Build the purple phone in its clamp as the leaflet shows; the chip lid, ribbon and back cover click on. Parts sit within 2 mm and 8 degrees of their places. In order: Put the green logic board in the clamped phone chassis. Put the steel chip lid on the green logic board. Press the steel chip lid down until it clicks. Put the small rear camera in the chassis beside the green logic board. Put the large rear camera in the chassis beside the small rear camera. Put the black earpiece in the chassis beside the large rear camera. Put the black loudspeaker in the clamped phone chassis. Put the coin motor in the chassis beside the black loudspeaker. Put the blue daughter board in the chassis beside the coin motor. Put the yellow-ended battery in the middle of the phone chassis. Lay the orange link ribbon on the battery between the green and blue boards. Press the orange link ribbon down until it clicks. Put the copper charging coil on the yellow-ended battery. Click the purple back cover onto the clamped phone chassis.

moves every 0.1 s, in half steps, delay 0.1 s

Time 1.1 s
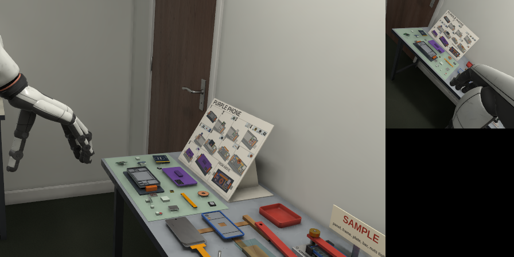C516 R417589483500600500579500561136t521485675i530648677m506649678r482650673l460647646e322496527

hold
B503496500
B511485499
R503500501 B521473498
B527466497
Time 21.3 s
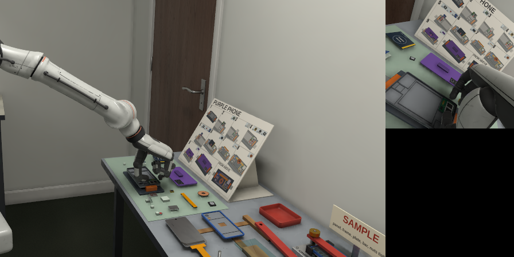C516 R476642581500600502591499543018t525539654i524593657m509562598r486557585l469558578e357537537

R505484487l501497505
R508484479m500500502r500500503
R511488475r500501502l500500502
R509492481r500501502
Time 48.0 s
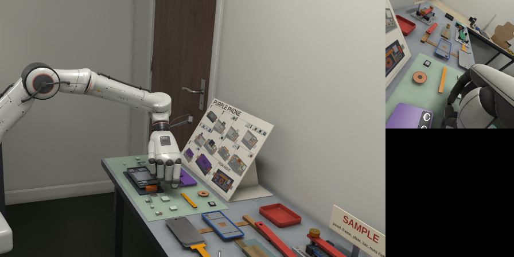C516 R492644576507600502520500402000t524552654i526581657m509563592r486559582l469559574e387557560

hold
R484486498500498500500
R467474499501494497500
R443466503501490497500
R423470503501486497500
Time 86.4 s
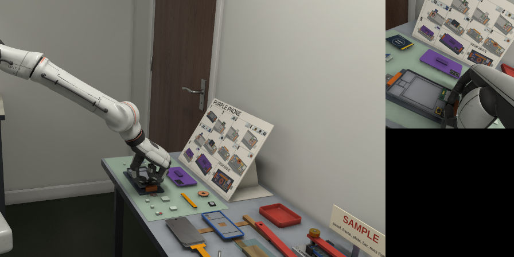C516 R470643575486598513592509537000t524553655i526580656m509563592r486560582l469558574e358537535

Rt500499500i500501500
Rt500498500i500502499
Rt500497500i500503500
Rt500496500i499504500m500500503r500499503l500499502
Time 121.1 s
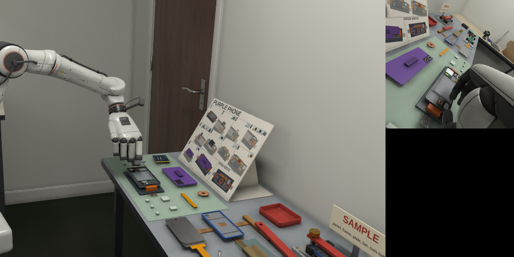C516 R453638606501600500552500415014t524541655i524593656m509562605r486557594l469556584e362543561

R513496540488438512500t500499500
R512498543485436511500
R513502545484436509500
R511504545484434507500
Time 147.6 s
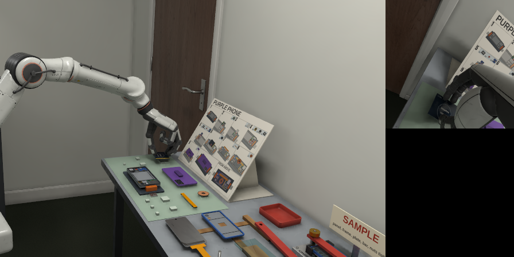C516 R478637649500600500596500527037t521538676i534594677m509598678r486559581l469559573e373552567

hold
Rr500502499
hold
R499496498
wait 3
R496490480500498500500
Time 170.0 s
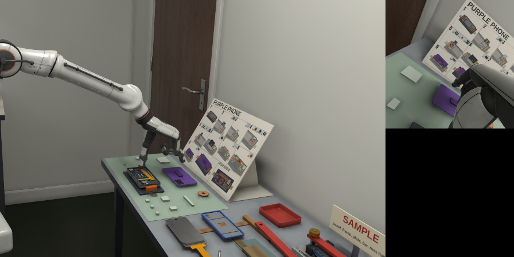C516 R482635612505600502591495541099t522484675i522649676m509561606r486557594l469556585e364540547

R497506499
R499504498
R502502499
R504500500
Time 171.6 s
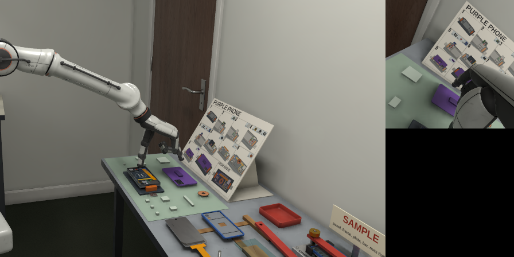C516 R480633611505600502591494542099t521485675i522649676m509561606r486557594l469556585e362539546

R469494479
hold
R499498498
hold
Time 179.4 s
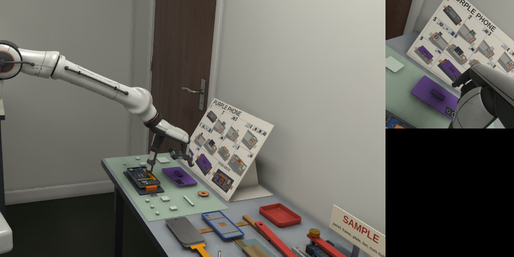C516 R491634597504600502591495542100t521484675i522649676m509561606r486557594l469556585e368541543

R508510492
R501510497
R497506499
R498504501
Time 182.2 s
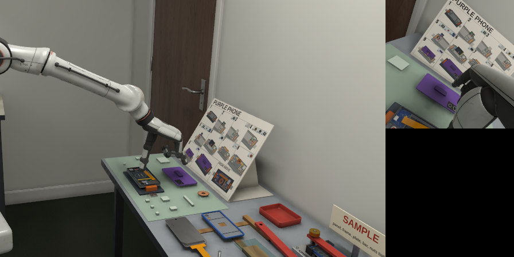C516 R483631598505600502591495542100t521484675i522649676m509561606r486557594l469556585e361538542

R478516560
R485514540
R489512525
R496510511
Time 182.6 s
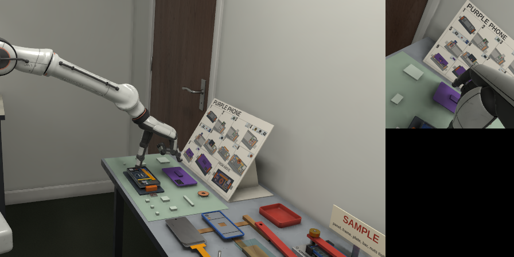C516 R479635611505600502591495542100t521484675i522649676m509561606r486557594l469556585e361539546

R502510504
R504506500
R503504501
R503500501
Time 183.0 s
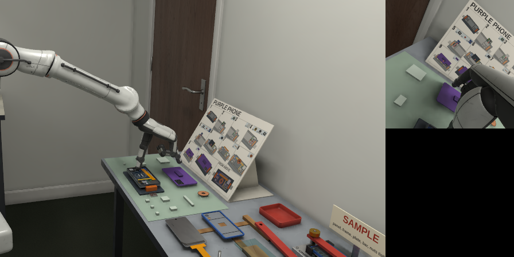C516 R479637613505600502591495542100t521484675i522649676m509561606r486557594l469556585e363540547

R504498500
R504498500
R503498501
hold
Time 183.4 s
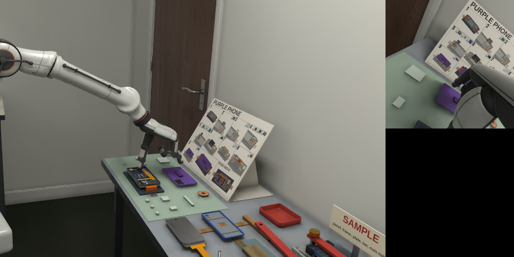C516 R480637613505600502591495542100t521484675i522649676m509561606r486557594l469556585e364540547

hold
R499498498
hold
hold
R502498499
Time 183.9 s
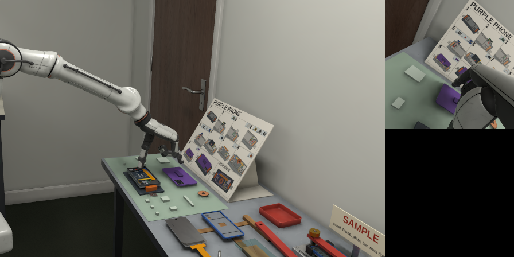C516 R480637613505600502591495542100t521484675i522649676m509561606r486557594l469556585e364540547

R504498500
R504498500
R503498501
hold
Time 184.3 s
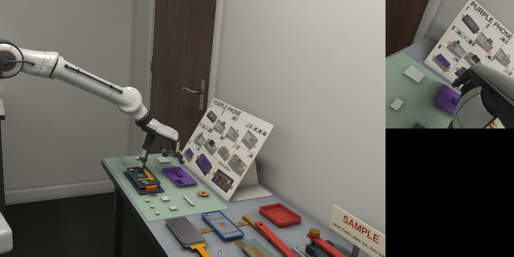C516 R481637614505600502591495542100t521484675i522649676m509561606r486557594l469556585e365541548

hold
R497494497
R496490495
R497484488
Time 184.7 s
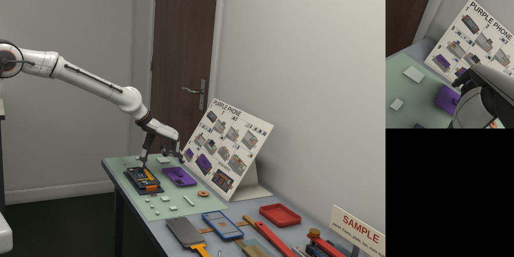C516 R481637614505600502591495542100t521484675i522649676m509561606r486557594l469556585e365541548

R498482481
R499482468
R501486454
R508492444
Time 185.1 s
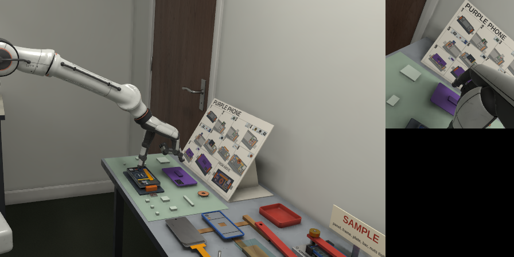C516 R481634609505600502591494542100t521484675i522649676m509561606r486557594l469556585e362540546

R512498447
R509498466
hold
R497498499
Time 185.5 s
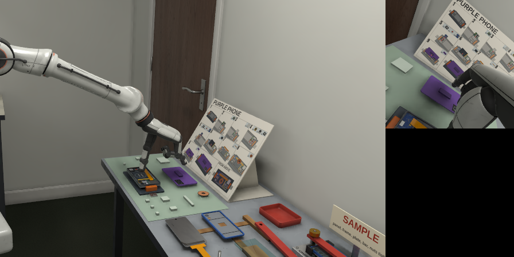C516 R483633600505600503591494542100t521484675i522649676m509561606r486557594l469556585e362539542

hold
hold
hold
R509498485
R517498469
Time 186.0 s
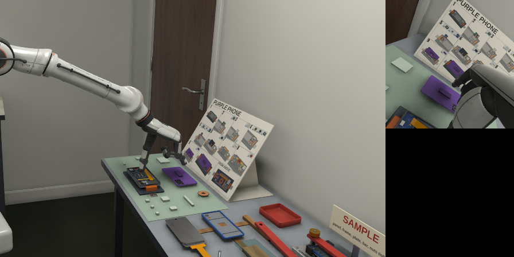C516 R483633600505600502591495542100t521484675i522649676m509561606r486557594l469556585e361539542

R521502463
R519506463
R512510473
R507512482
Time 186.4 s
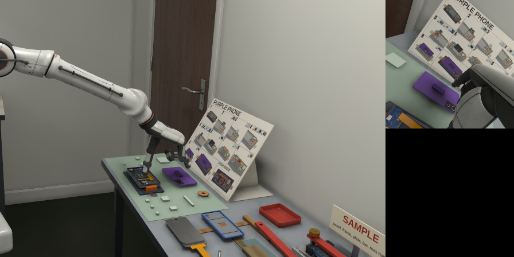C516 R487634593505600502591495542100t521484675i522649676m509561606r486557594l469556585e364539541

R503512492
R504510498
R503504501
R503502501
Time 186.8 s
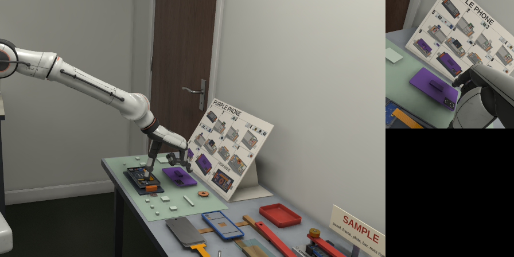C516 R489637591505600502591495542100t521484675i522649676m509561606r486557594l469556585e365540541

hold
R503498501
R503498501
R503498501
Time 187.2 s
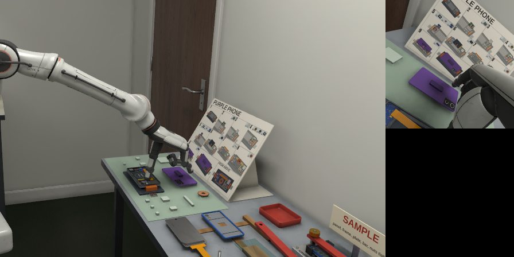C516 R490637591505600502591495542100t521484675i522649676m509561606r486557594l469556585e366540542

R503498501
hold
hold
hold
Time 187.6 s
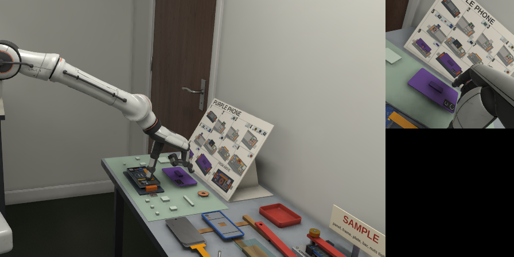C516 R490637592505600502591495542100t521484675i522649676m509561606r486557594l469556585e367541542

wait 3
R500498500
hold
R500498500
R500498500
R500498500
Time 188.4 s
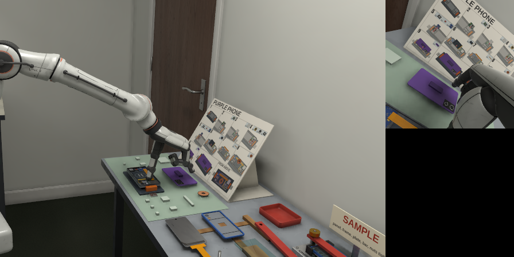C516 R491637592505600502591495542100t521484675i522649676m509561606r486557594l469556585e367541542

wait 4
R499498498
R500498500
R502498499
hold
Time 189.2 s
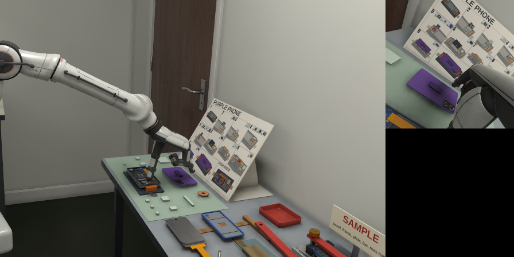C516 R491637592505600502591495542100t521484675i522649676m509561606r486557594l469556585e368541542

R500498500
hold
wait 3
R497496497
R494494496
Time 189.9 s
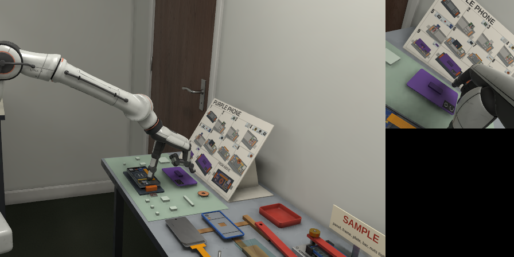C516 R491637592505600502591495542100t521484675i522649676m509561606r486557594l469556585e368541542

R492492497
R492490497
R492488497
hold
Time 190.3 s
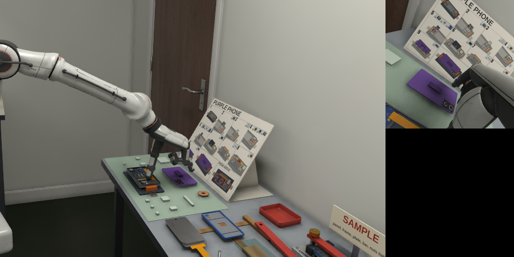C516 R490636592505600502591494542100t521484675i522649676m509561606r486557594l469556585e366540542

hold
hold
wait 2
R507492510
R514490518
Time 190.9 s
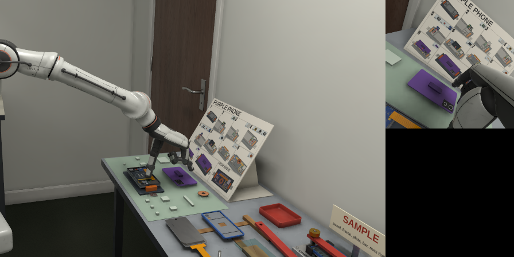C516 R490635591505600502591495542100t521484675i522649676m509561606r486557594l469556585e366540541

R514498518
R508508509
R504508505
R500506500
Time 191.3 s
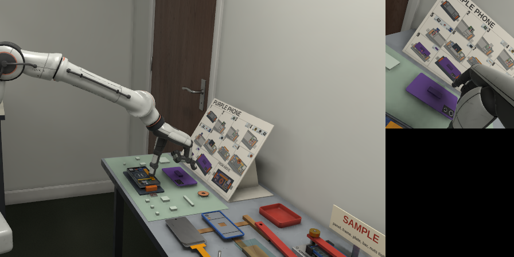C516 R493635595505600502591495542100t521484675i522649676m509561606r486557594l469556585e369542543

R497506499
R497504499
R497502499
hold
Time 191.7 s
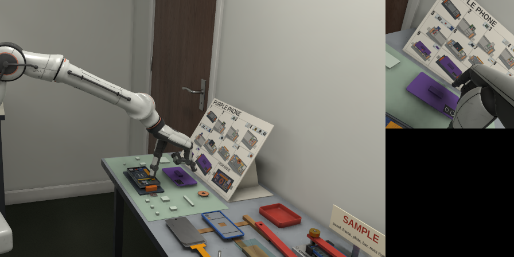C516 R493637595505600502591495542100t521484675i522649676m509561606r486557594l469556585e369542543

hold
R495498498
hold
hold
Rt501501500
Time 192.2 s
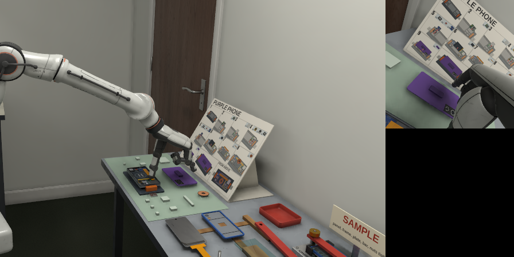C516 R492637595505600502591495542100t521484675i522649676m509561606r486557594l469556585e369542543

R497498499
R497490499
R497482497
R484478489
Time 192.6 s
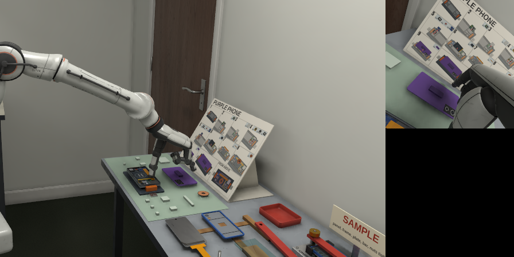C516 R492636595505600502591495542099t522485675i522649676m509561606r486557594l469556585e369542543

R472476477t500499500
R466480473
R470486476
R481494487
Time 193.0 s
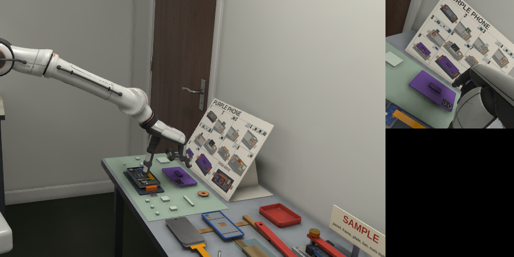C516 R487632590506600502591494542100t522484675i522649676m509561606r486557594l469556585e363539540

R493496494
hold
hold
hold
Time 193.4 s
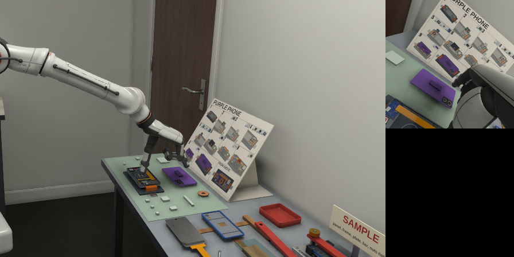C516 R485631589505600502591494542100t522484675i522649676m509561606r486557594l469556585e360538539

R510498509
R524500520
R530510524
R527516521
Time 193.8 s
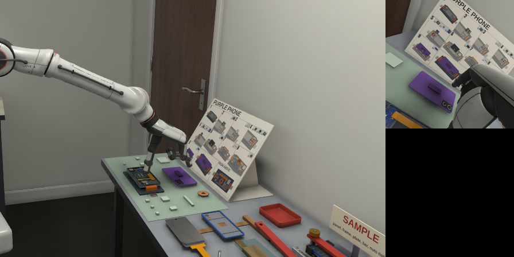C516 R489632592505600502591495542100t522484675i522649676m509561606r486557594l469556585e363539541

R519516513
R510512507
R503508503
R499506503
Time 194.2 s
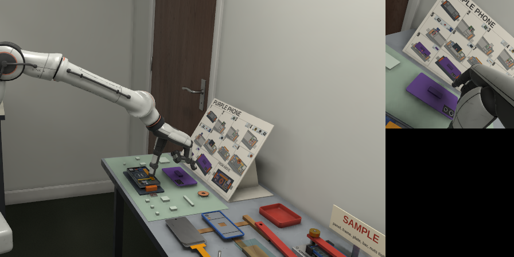C516 R493635595505600502591495542100t522484675i522649676m509561606r486557594l469556585e369542543

R497504499
R499504498
R499502498
R497502499
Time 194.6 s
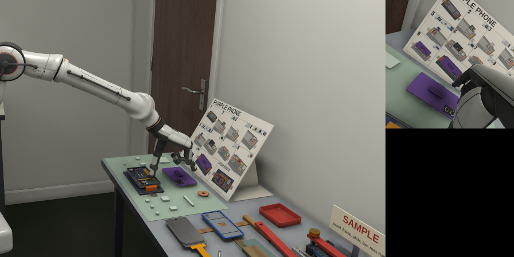C516 R493637595505600502591495542100t522484675i522649676m509561606r486557594l469556585e369542543

hold
R497498497
R497500497t499501500
R497500497
R497498497
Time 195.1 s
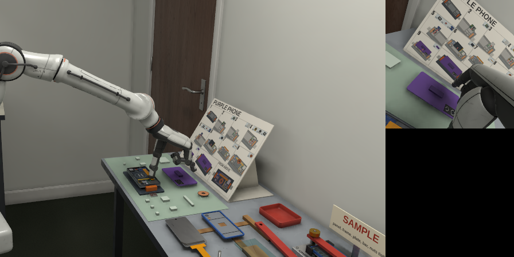C516 R492637595505600502591495542100t522484675i522649676m509561606r486557594l469556585e369542543

hold
hold
hold
hold
R499496498t501500499
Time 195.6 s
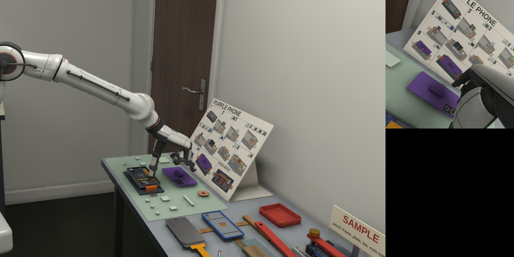C516 R492637594505600502591495542099t521485675i522649676m509561606r486557594l469556585e369542543

R499494498
R498490501t501500500
R498486501t500499501
R497482499
